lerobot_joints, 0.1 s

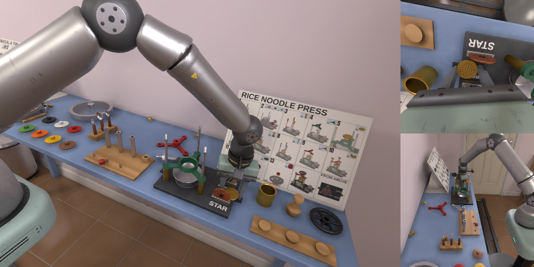R joints 45 49 -9 84 9 48 108, 417 -465 26, 0 1 -100, -26 97 1, 50. Torso joints 517. Base. Camera -41 -518 490, 80 31 -51, 41 -91 9
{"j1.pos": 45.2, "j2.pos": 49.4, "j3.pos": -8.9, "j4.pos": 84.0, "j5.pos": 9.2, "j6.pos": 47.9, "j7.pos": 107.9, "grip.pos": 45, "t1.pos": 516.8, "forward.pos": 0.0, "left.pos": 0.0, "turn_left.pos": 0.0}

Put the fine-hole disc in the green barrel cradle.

{"j1.pos": 44.9, "j2.pos": 46.2, "j3.pos": -9.2, "j4.pos": 84.8, "j5.pos": 9.0, "j6.pos": 49.7, "j7.pos": 107.3, "grip.pos": 36, "t1.pos": 516.9, "forward.pos": 0.0, "left.pos": 0.0, "turn_left.pos": 0.0}
